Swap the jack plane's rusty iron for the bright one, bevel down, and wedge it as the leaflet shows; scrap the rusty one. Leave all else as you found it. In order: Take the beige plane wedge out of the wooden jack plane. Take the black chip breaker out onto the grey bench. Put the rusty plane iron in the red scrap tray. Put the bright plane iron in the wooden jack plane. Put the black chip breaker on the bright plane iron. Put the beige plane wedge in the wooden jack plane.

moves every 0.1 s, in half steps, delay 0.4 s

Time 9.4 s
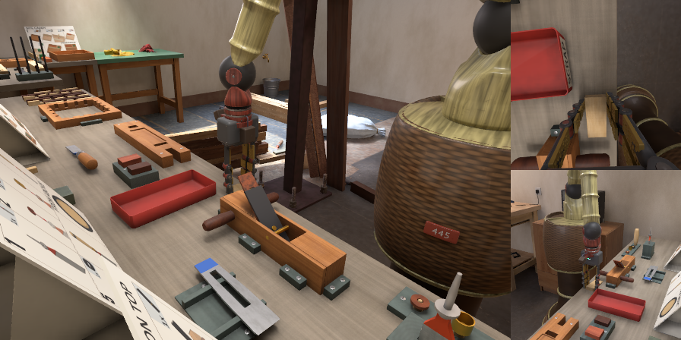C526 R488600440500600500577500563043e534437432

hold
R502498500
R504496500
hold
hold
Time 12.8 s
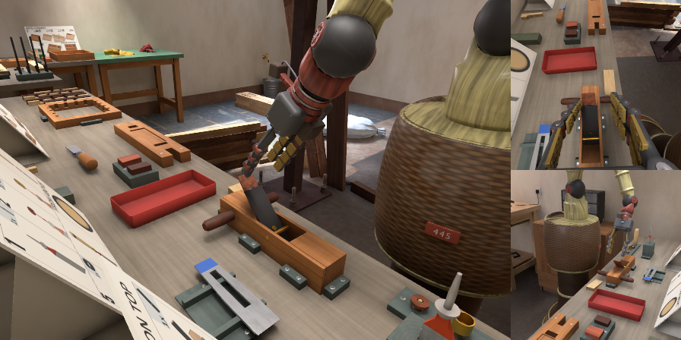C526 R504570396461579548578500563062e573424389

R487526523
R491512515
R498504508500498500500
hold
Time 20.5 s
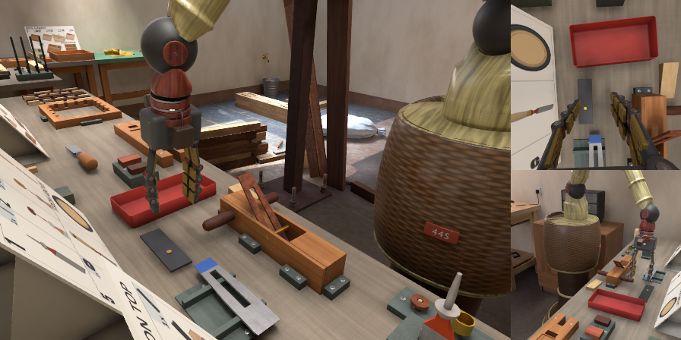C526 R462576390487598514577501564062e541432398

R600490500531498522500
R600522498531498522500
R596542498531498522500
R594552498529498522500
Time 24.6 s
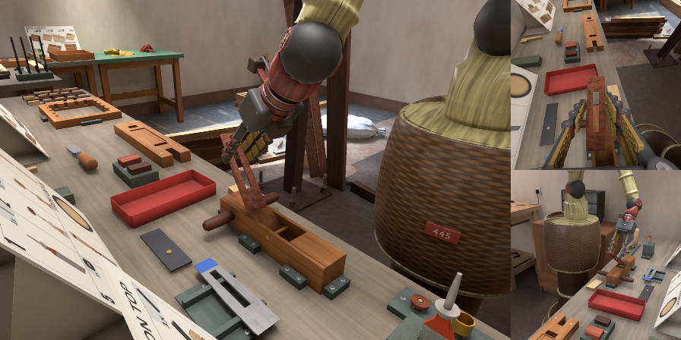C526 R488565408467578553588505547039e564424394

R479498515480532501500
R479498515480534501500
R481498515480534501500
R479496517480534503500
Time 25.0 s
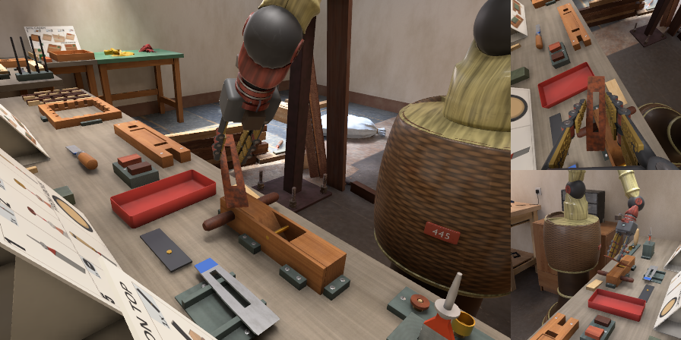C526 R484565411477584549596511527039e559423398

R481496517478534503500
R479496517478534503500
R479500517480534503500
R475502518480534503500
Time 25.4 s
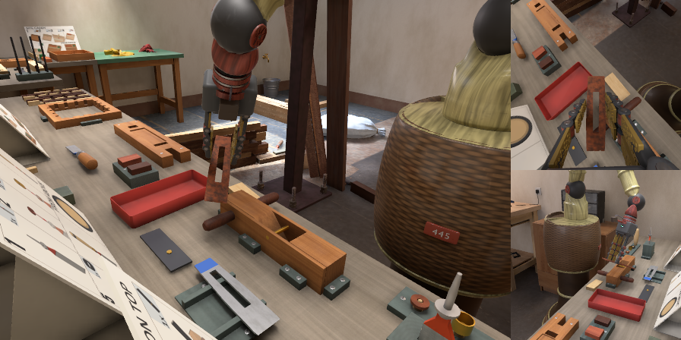C526 R480566414487591541599513502039e554424403

R469506522480532501500
R460510530480532503500
R454518535480534503500
R447524539480534503500
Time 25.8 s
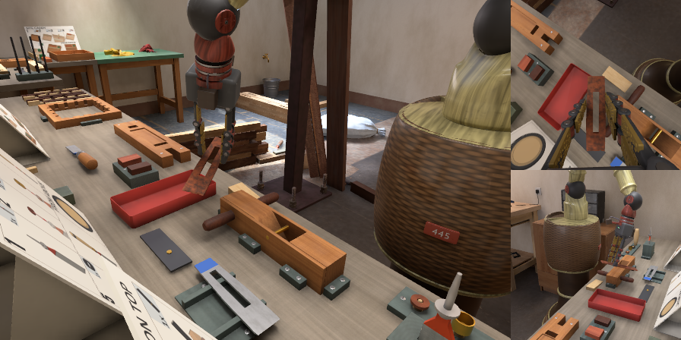C526 R475566417494596529596513476039e550425408

R439528544480534503500
R437534546480532503500
R439542542482530503500
R454548533486524503500
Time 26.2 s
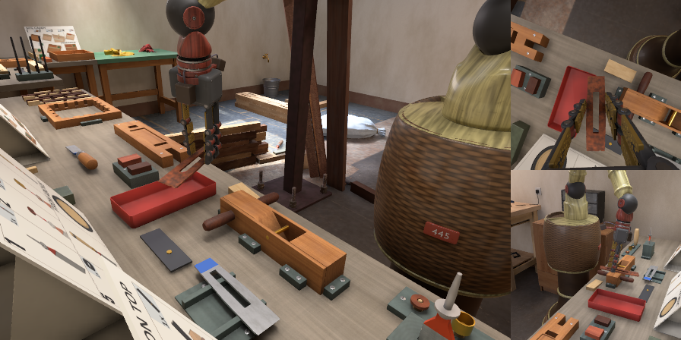C526 R465570423499599516588508453039e541431416

R477548517
R496536506
R506516498
R504500498500500502500
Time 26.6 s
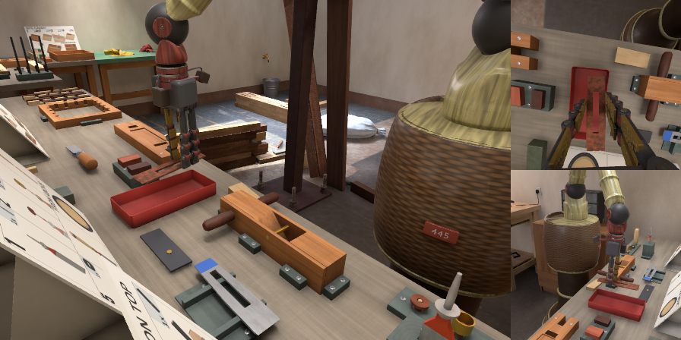C526 R452578432501600502575501434039e531442425

hold
hold
R500512500
R500530498
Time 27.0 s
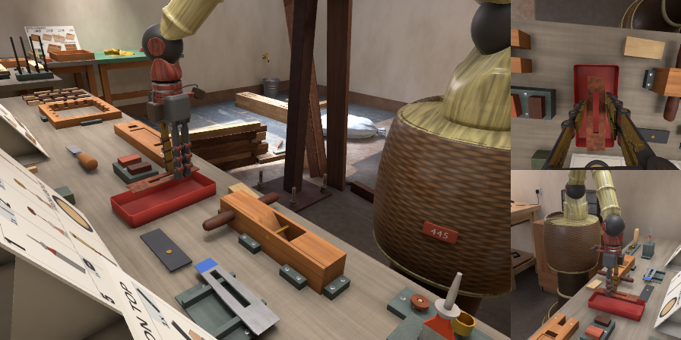C526 R450585434500600501573501431039e529446426

R502548498498502500500
R502552500
R504544500
R502532500
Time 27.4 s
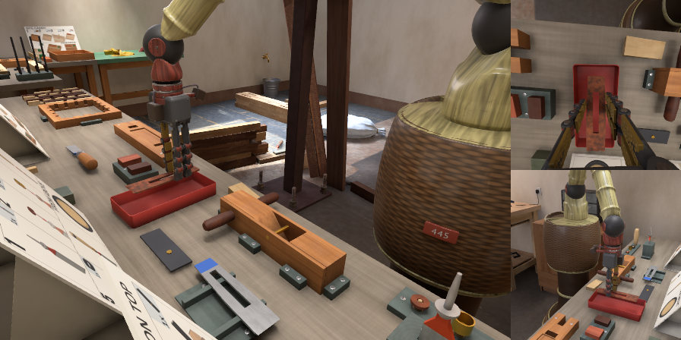C526 R450587434500600500573500431039e527448426

R502520500
R504514500
R502506500
hold
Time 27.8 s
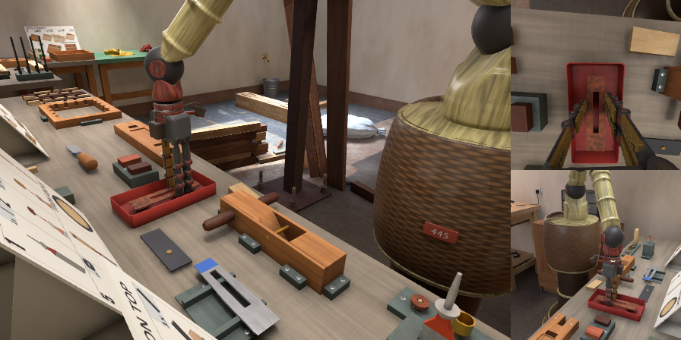C526 R450597433500600500572499431039e524455427

hold
R502496500
hold
hold
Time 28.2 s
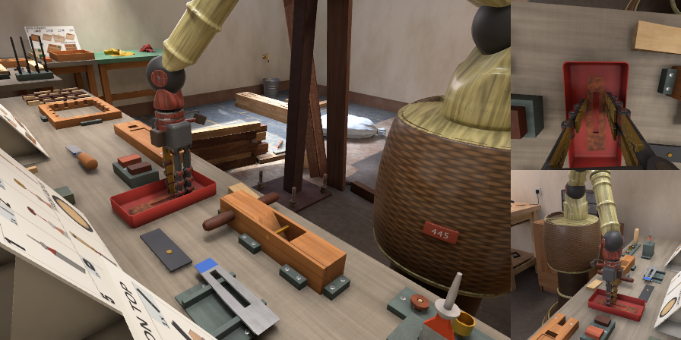C526 R450600433500600500572500431039e523456427

hold
R504494500
hold
hold
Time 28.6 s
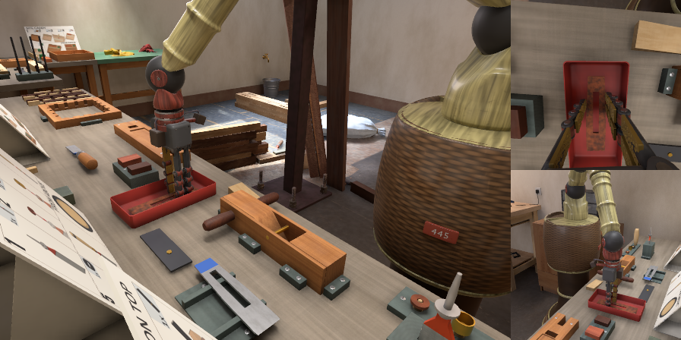C526 R450600433500600500572500431039e523456427

hold
R502496500500500500512
hold
R502496500
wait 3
R502492500
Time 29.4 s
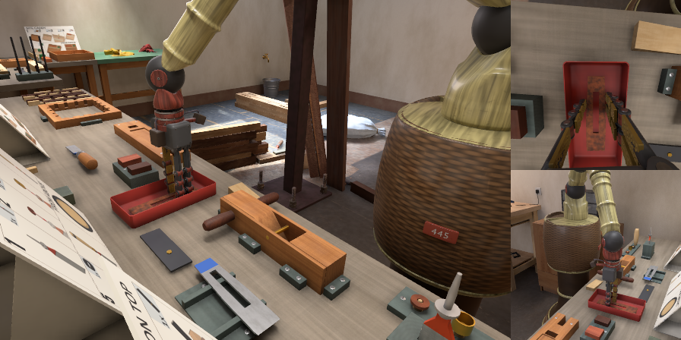C526 R450600433500600500572500431046e523456427

R504478500
R504458498
R504436496500498502500
R507426488500492502510
R518434467500480500500
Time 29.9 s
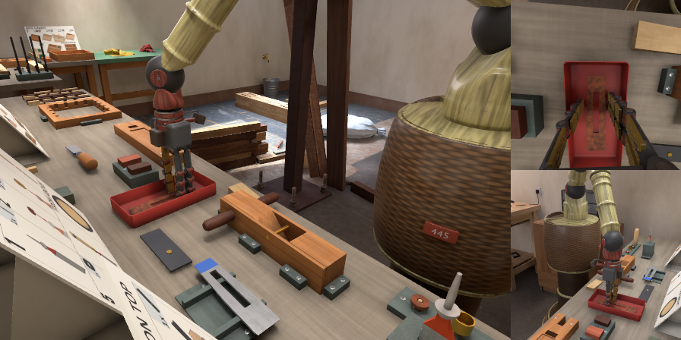C526 R450600433500600500572500431051e524455427

R527452446500470498500
R532468432500464498500
R532476430500460500500
R532480432500460500500
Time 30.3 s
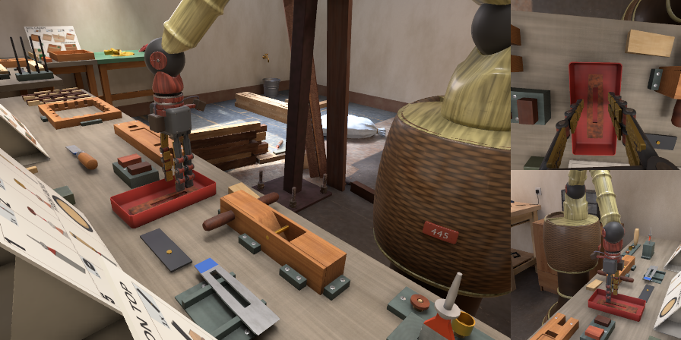C526 R451586431499600500576500435051e529446425

R534482432500460500500
R534486432500460498500
R534490430498460498500
R534494430498462500500
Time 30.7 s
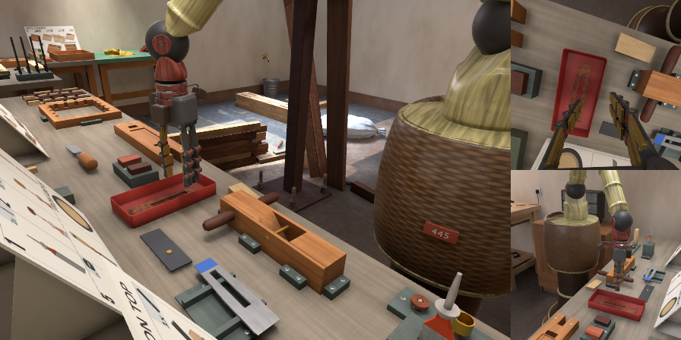C526 R457582417499600500591501458061e534440417

R532496430498462500500
R534498432500460500500
R534500432500460500500
R534500430498460500500
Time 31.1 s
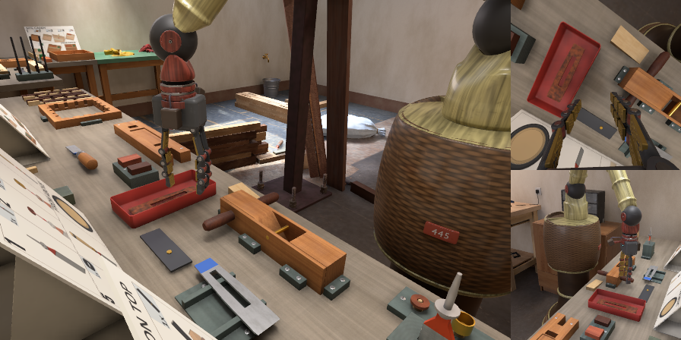C526 R463580404500600500598500481061e537436410

R534500430498462498500
R532498430498462500500
R532498432500460500500
R534498432500460500500
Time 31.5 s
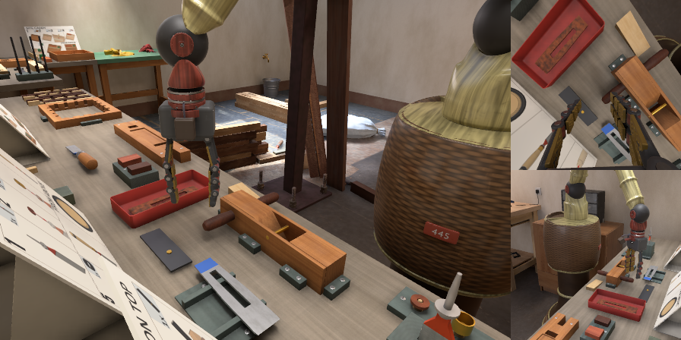C526 R470581390500600500600500509061e540435402

R534500432500460500500
R534500430498462500500
R532502432498462500500
R530514438498464500500
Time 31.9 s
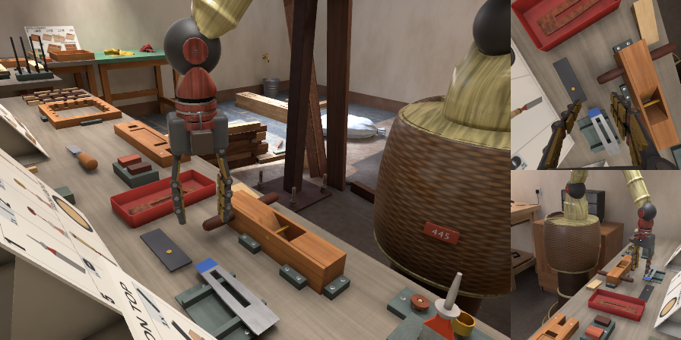C526 R476581376500600500593500536061e543434395

R525528449498470500500
R516538471
R507534490500494500500
R504522502
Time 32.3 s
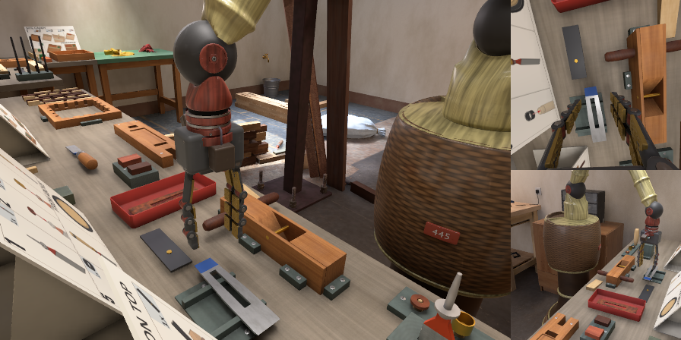C526 R483583360500600500578500562061e546434387

R504508502
hold
hold
hold
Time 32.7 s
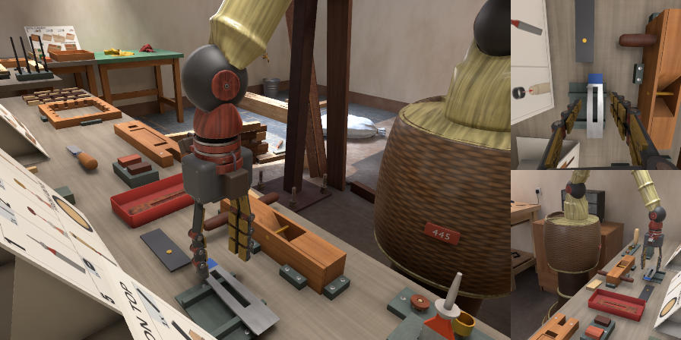C526 R484590357500600501573500568061e544439384

hold
hold
hold
R502510500500502500500
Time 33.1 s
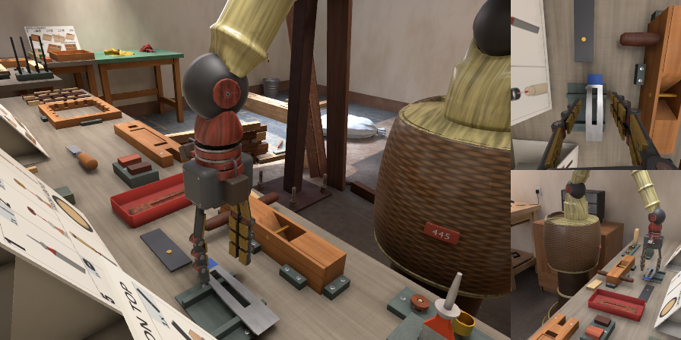C526 R484590357500600500573500568061e544439384

R500524500
R500530500
R498524500
hold
R504502502
hold
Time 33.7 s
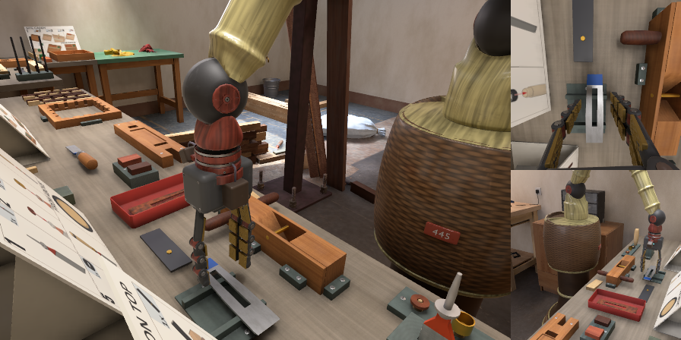C526 R484594357500600500574500568061e542442383

R504496500500500500467
hold
hold
hold
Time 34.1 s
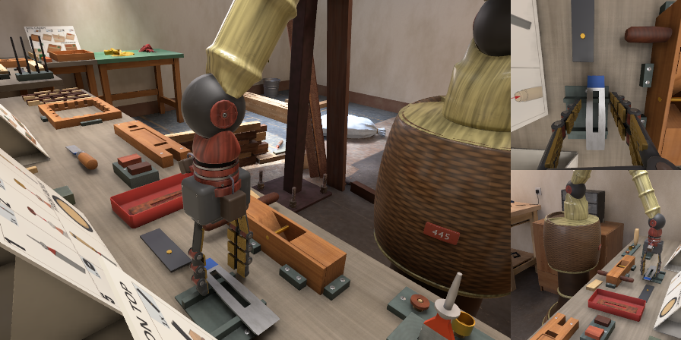C526 R484597357500600500574500568061e541443383

hold
hold
hold
hold
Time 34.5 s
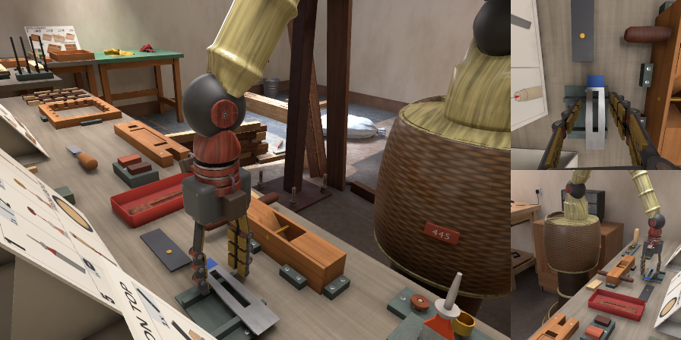C526 R484596357500600500574500568051e541443383

hold
hold
R502478502
R504456506500500502500
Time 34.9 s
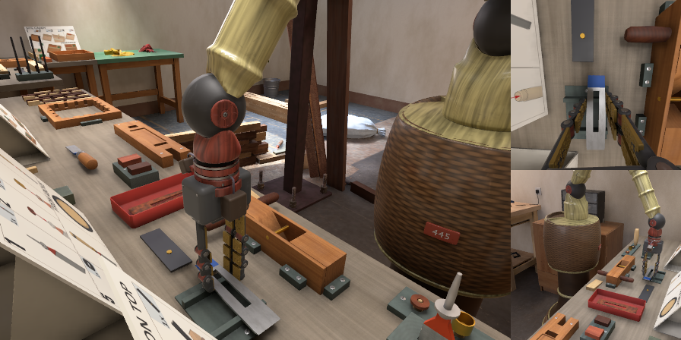C526 R484596357500600500574500567040e541443383

R504432524505500510500
R511422549515498517500
R516420571522498525500
R515422581524496530500
